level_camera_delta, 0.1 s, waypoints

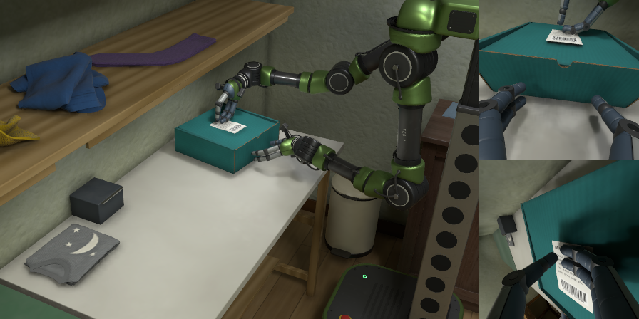R -48 925 1934, -42 72 -55, 43 69 58, 4, tips 0 -11 146, 12 10 147, -12 10 147. L 120 992 1822, -76 42 49, 54 0 84, 100, tips 0 59 145, 12 -58 146, -12 -58 146. Base. Camera 1040, 1 49 87, 100 -3 0

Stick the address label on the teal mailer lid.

R500505500499500500504t500500500i500508502m500500501 L490506508500500500501t500501500i500500500m500500500 B500500500
